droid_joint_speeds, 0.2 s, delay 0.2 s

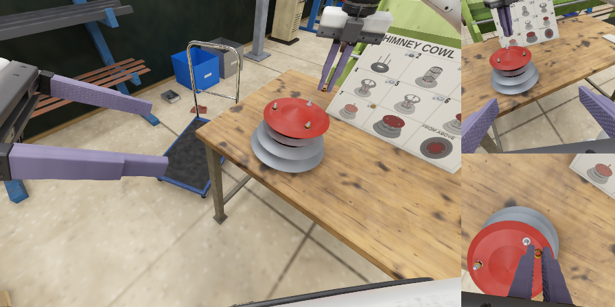R joints 100 38 -81 59 88 -106 -128, 581 -329 207, 2 0 -100, -50 -86 0, 12. L joints 45 39 -6 135 -80 91 5, 349 79 298, 21 -83 -52, -95 -29 8, 128. Torso joints 368. Base. Camera 147 -10 473, 64 -8 -76, -13 -99 0

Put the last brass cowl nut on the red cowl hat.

[0.01, -0.09, 0.00, -0.10, -0.01, -0.01, -0.07, 0.93, -0.01, 0.00, 0.01, 0.00, 0.00, 0.00, -0.01, 0.00, 0.000, 0.000, 0.000, 0.00]
